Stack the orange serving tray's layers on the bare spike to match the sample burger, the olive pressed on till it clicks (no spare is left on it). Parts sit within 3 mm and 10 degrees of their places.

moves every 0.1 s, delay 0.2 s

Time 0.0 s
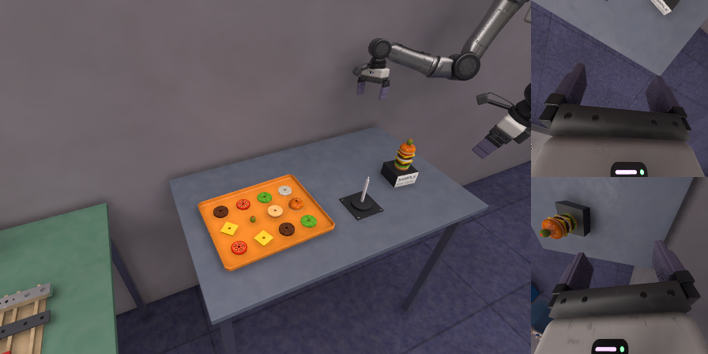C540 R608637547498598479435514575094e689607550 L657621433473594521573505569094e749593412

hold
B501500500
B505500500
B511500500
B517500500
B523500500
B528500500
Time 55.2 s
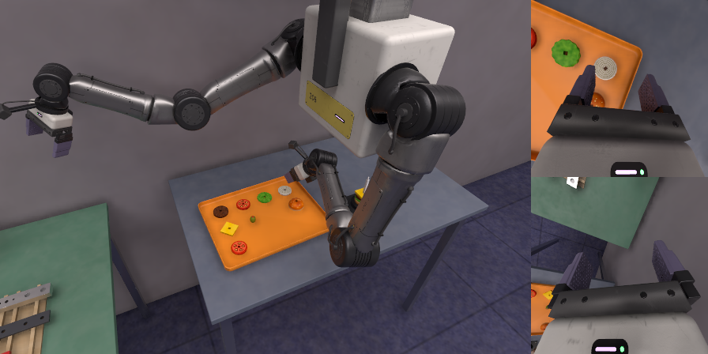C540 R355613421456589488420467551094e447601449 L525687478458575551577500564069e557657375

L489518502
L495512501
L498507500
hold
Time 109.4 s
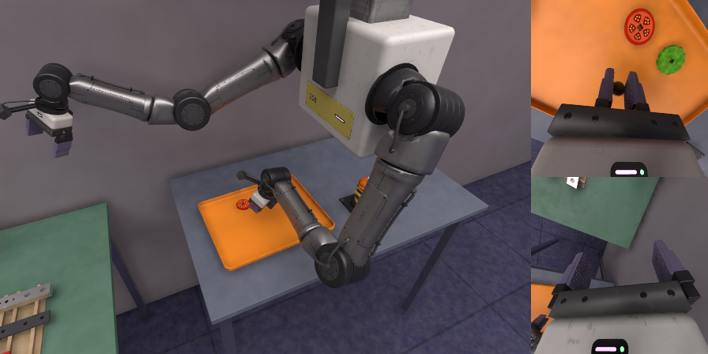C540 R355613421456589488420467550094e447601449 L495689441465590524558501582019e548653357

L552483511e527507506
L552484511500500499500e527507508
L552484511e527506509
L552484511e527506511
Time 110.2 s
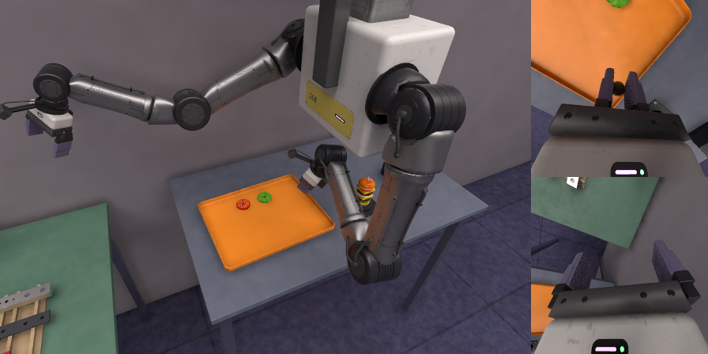C540 R355613421456589488420467550094e447601449 L540674451465591524558500582019e573658364

L552484511e530501516
L552486511e531500515
L552488511e535498515
L553490511e550493512
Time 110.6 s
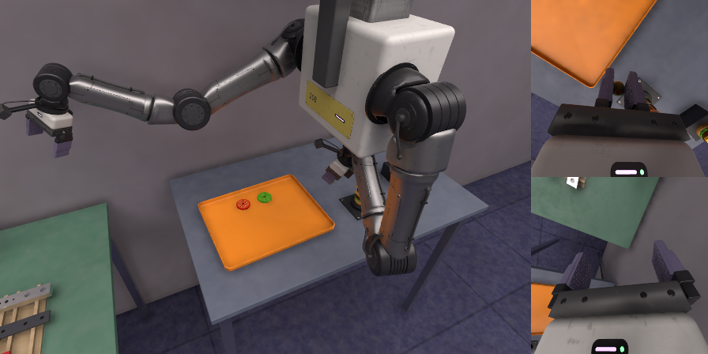C540 R355613421456589488420467550094e447601449 L558668455465591524558500582019e582659369

L551494510e561487508
L546497509e552486504
L534504507
L519509505
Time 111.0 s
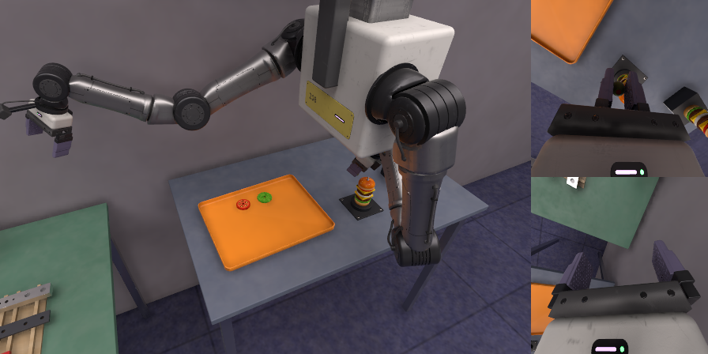C540 R355613421456589488420468550094e447601449 L582663460466591524558500582019e606655375

L509510502
L504506500
hold
hold
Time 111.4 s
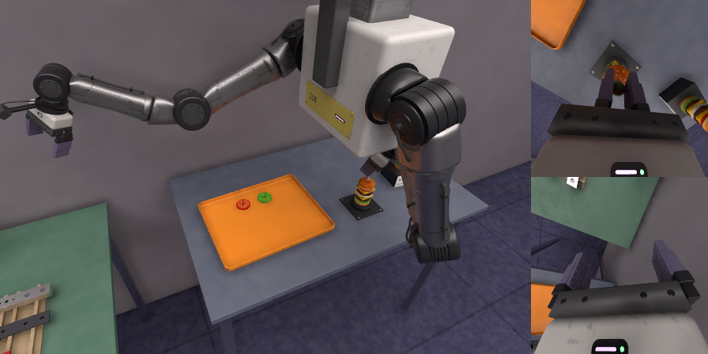C540 R355613421456589488420467550094e447601449 L589666462465591524558500582019e609654374

hold
L499501500
L499504501
L498506501
L499506501
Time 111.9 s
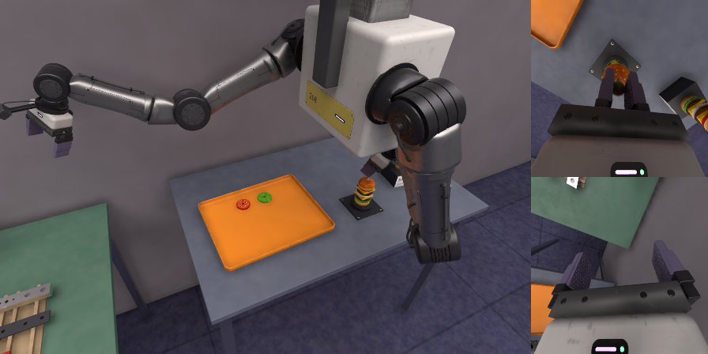C540 R355613421456589488420467551094e447601449 L590667462466591524558500582019e609654374

L500505500
L501505500
L500505500
L500500500
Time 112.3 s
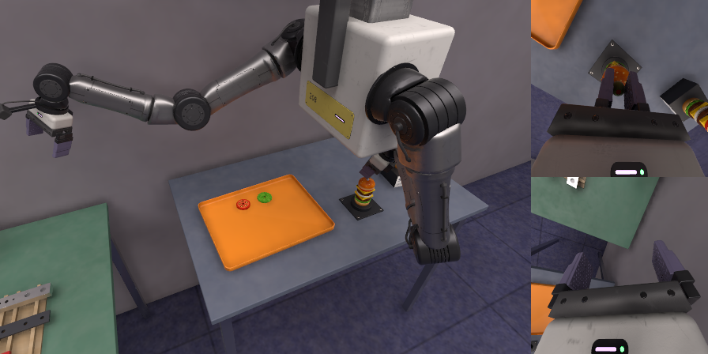C540 R355613421456589488420467551094e447601449 L589669462465591524558500582019e609654374

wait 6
L500501500
L500503500
L500504500
hold
L500503500
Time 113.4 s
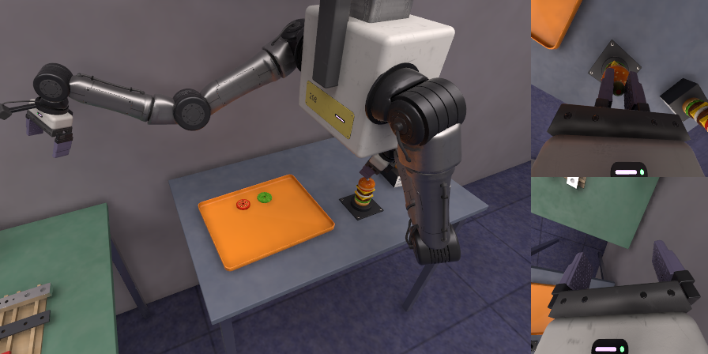C540 R355613421456589488420467551094e447601449 L589669462466591524558500582019e609654374

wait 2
L500503501
L501503500
L501502499
L500502499
hold
L499503499
hold
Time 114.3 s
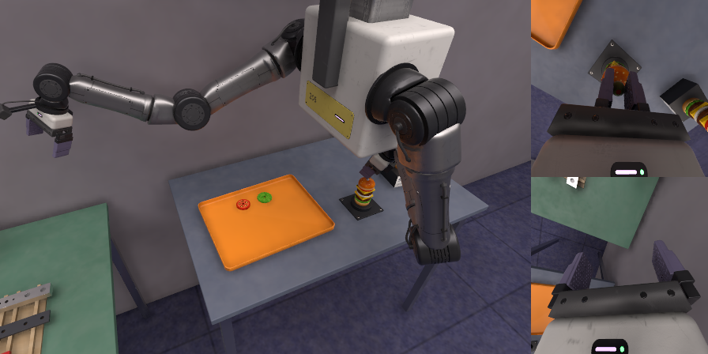C540 R355613421456589489420467550094e447601449 L589669462465591525558500582019e609654373

L499503500
L498503500
L498503501
L499503501500500501500
L499503502
hold
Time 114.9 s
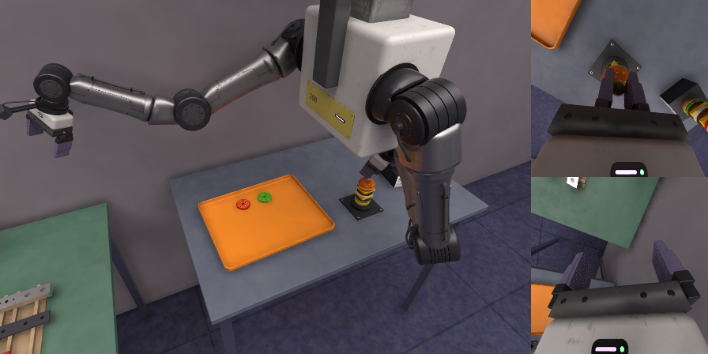C540 R355613421456589488420467551094e447601449 L589669462466591524558500582019e608654374

L500502502
hold
L501503501
L502503500
L502503499
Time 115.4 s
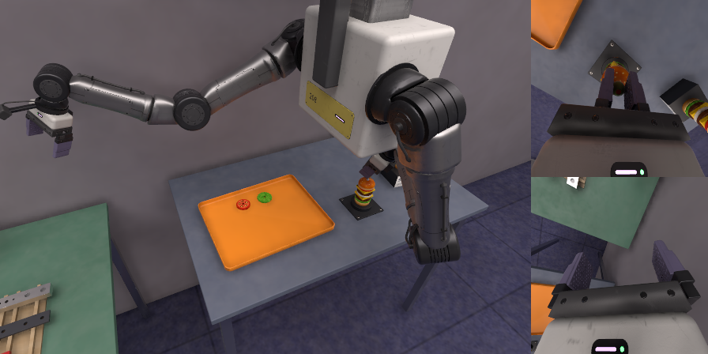C540 R355613421456589488420467551094e447601449 L589669462465590524558500582019e609654374

L501502498
L502503497
L501503496
L499501499
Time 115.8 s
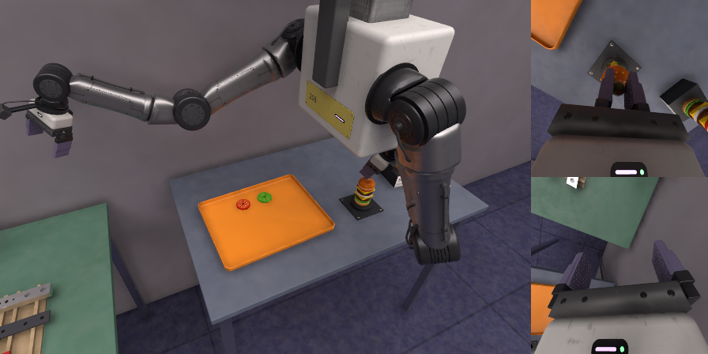C540 R355613421456589488420467550094e447601449 L590669462465590524558500582019e609654373

L499501500
L499502501
L499503501
L499504500
